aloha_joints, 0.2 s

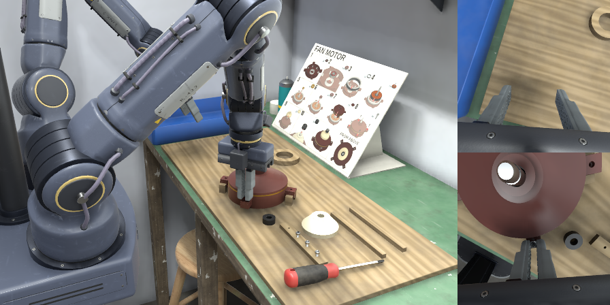R joints -4 47 23 106 131 -50 22, 426 -57 62, 0 0 -100, 62 -79 0, 8. L joints 14 13 5 128 110 -19 58, 436 291 135, 47 7 -88, 15 -99 0, 59. Torso joints 513. Base. Camera 9 -875 568, 38 83 -41, 91 -42 0
[0.253, 0.224, 0.091, 2.228, 1.913, -0.325, 1.008, 0.54, -0.068, 0.820, 0.402, 1.847, 2.285, -0.872, 0.389, 0.07, 0.513, 0.000, 0.000, 0.000]

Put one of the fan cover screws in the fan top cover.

[0.253, 0.223, 0.091, 2.228, 1.913, -0.325, 1.008, 0.54, -0.068, 0.818, 0.401, 1.852, 2.281, -0.866, 0.393, 0.00, 0.513, 0.000, 0.000, 0.000]
